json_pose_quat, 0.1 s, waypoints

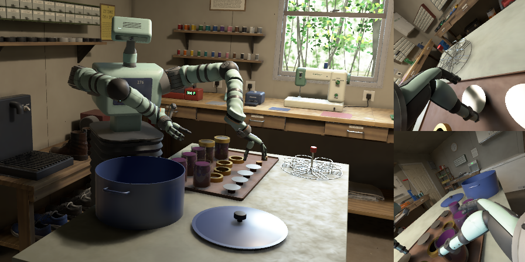R 427 137 148, 64 69 -34, 73 -68 -1, 81, tips 13 -10 104, 20 88 105, 6 88 106. L 571 402 66, 0 1 -100, -14 -99 -1, 77, tips 13 5 105, 20 -83 106, 5 -85 105. Base. Camera 2020 -572 571, -88 42 -23, 42 91 5
{"right": {"position": [0.427, 0.137, 0.148], "rotation": [0.230, -0.752, -0.324, -0.526], "gripper": 0.081, "thumb": [0.013, -0.010, 0.104], "index": [0.020, 0.088, 0.105], "middle": [0.006, 0.088, 0.106]}, "left": {"position": [0.571, 0.402, 0.066], "rotation": [0.004, -0.998, 0.070, 0.001], "gripper": 0.077, "thumb": [0.013, 0.005, 0.105], "index": [0.020, -0.083, 0.106], "middle": [0.005, -0.085, 0.105]}, "base": [0.000, 0.000, 0.000]}

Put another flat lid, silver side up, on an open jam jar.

{"right": {"position": [0.426, 0.139, 0.148], "rotation": [0.224, -0.755, -0.320, -0.527], "thumb": [0.013, -0.011, 0.103]}, "left": {"position": [0.570, 0.405, 0.066], "rotation": [0.003, -0.997, 0.076, 0.001], "thumb": [0.013, 0.006, 0.105], "index": [0.020, -0.086, 0.105]}, "base": [0.000, 0.000, -0.001]}
